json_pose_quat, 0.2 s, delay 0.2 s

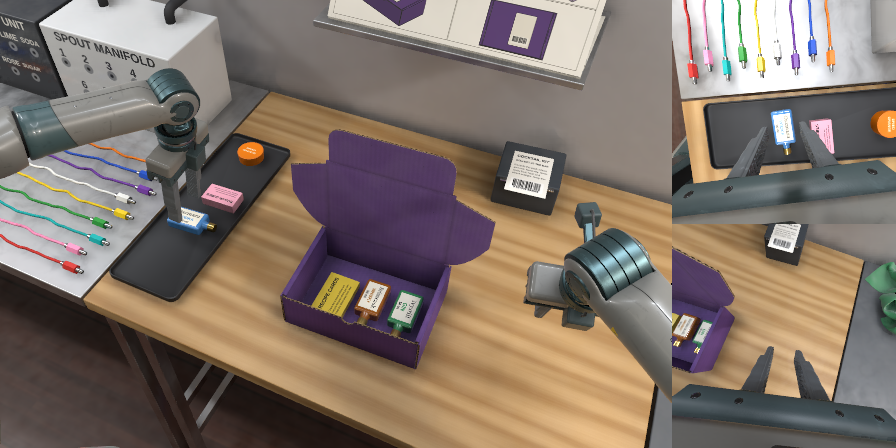R 666 -292 1005, 41 9 -91, 21 -98 0, 38. L 681 396 922, -1 14 -99, 100 6 0, 57. Base. Camera 58 -248 1785, 60 31 -74, 44 -90 -2
{"right": {"position": [0.666, -0.292, 1.005], "rotation": [0.022, -0.971, -0.103, -0.214], "gripper": 0.038}, "left": {"position": [0.681, 0.396, 0.922], "rotation": [0.051, -0.682, -0.727, -0.050], "gripper": 0.057}, "base": [0.000, 0.000, 0.000]}

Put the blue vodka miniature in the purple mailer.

{"left": {"position": [0.679, 0.396, 0.882], "rotation": [0.052, -0.677, -0.733, -0.049]}}
